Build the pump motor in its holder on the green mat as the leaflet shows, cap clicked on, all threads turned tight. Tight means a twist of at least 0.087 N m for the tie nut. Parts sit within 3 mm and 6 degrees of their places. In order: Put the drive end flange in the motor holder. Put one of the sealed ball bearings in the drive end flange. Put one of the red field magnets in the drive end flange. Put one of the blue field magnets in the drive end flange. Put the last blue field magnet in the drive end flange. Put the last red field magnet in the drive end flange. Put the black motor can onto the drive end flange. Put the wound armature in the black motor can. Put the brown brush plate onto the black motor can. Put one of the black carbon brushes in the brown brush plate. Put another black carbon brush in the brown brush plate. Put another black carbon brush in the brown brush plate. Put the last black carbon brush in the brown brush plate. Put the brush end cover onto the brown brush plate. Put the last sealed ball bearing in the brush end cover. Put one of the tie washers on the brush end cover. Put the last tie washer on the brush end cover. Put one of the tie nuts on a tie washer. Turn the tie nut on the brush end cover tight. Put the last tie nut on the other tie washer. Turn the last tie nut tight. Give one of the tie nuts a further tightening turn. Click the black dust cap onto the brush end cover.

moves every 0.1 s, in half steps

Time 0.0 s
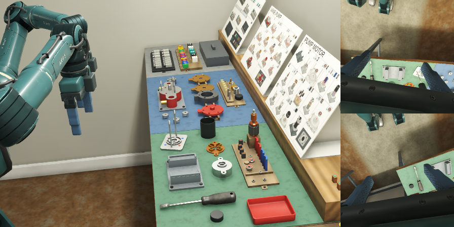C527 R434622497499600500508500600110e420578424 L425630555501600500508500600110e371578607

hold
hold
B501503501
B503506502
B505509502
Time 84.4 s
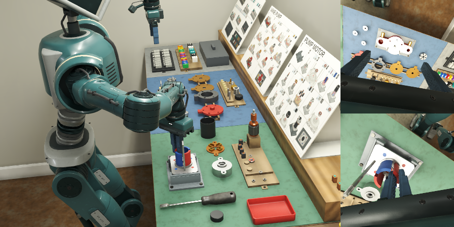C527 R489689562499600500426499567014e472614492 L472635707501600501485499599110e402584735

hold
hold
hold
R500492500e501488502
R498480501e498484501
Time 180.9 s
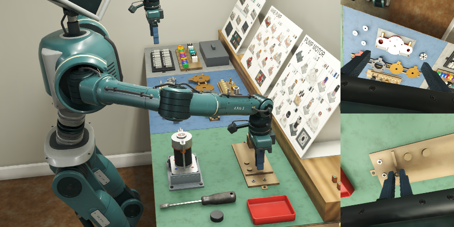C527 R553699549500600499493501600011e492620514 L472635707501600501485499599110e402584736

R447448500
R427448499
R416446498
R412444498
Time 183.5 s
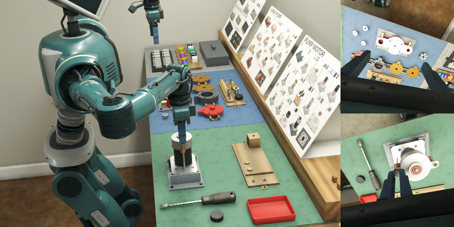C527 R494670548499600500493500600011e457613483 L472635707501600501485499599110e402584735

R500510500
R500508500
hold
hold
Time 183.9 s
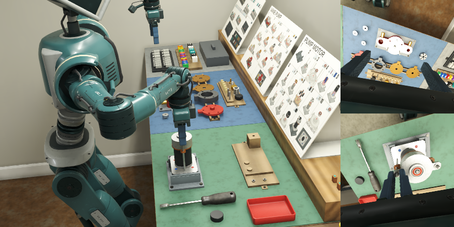C527 R494672548499600500493500600011e457613483 L472635707501600501485499599110e402584735

hold
R500500500500500500506
hold
hold
hold
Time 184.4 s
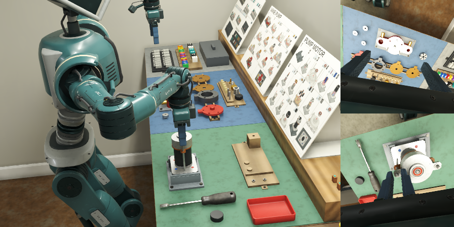C527 R494672548499600500493500600017e457613483 L472635707501600501485499599110e402584735

R500496500
R500488500
R504476499
R508464497
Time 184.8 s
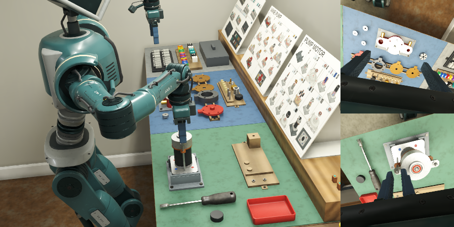C527 R494669548499600500493500600017e457612483 L472635707501600501485499599110e402584736

R518466498e506484504
R534480494500498500500e511482507
R552504492500498500503
R569528490500496500500
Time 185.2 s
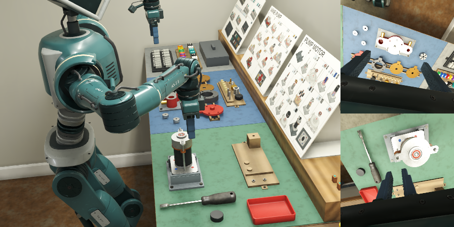C527 R503666547499600500492500600020e459610485 L472635707501600501485499599110e402584736

R579546488500496500500
R583556487500496500500
R583562487
R583562487499496498500
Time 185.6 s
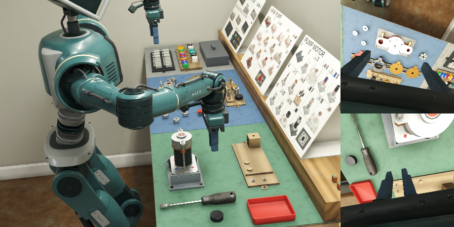C527 R520678544499600500490500599020e468611490 L472635707501600501485499599110e402584736

R584562486499496498500e546504534
R584562486499496498500
R584560486499496498500
R581560488
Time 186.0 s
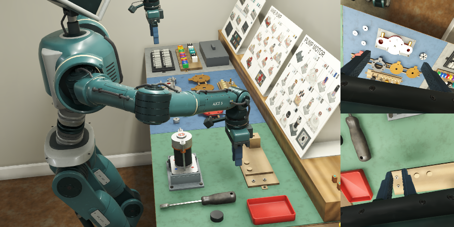C527 R537691541499600499486501599020e479613498 L472635707501600501485499599110e402584736

R571558489501496497500
R555554493
R535544496
R518532498
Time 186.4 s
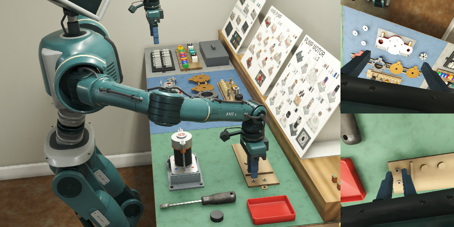C527 R547702540499600500485500599020e486619505 L473635707501600501485499599110e402584735

R506520498500500500500
hold
hold
hold
R500500500500502500500
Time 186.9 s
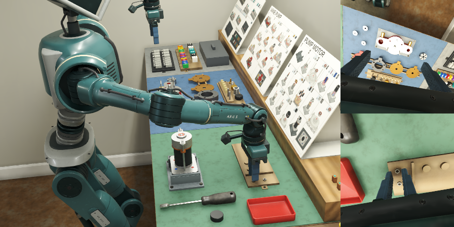C527 R547703540499600500485500599020e486620506 L472635707501600501485499599110e402584735

R500500500500504500500
R500504500500506500500
R500506500500508500500
R500512500500506500500
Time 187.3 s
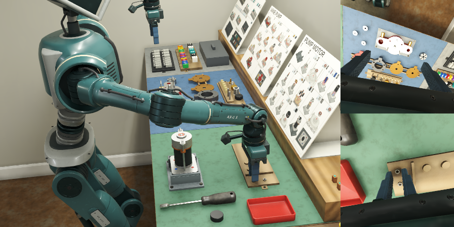C527 R547704540499600500489500599020e487620506 L472635707501600501485499599110e402584735

R500514500500504500500
R500514500
R500512500
Re503498503
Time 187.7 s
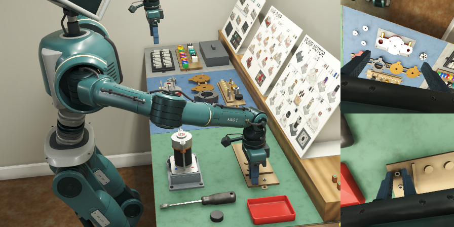C527 R547707540499600500491500600020e487622507 L472635707501600501485499599110e402584735

R500502500500500500493
hold
R500500500
hold
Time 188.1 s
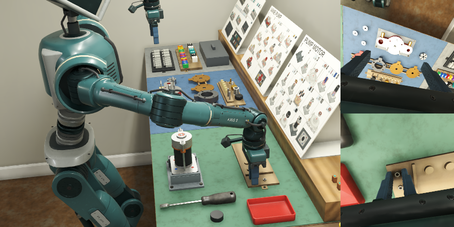C527 R547707540499600500491500600018e487621507 L472635707501600501485500599110e402584735

hold
R500500500500500500495
hold
R500500500500500500497
hold
R500500500500500500497
R500498500
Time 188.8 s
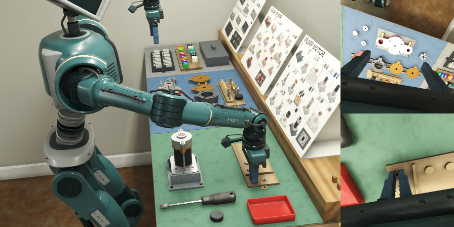C527 R547707540499600500491500600009e487621507 L472635707501600501485499599110e402584735

R500490500
R500478500
R496464501500492500500
R492456501500484500500
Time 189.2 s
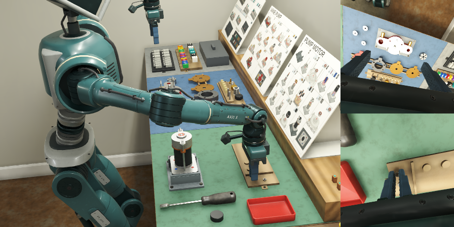C527 R547703540499600500489500599009e486619506 L472635707501600501485499599110e402584735

R484458502500468500500
R476468504500450500500e482480481
R468472505500434500500e479480478
R462472505500424500500
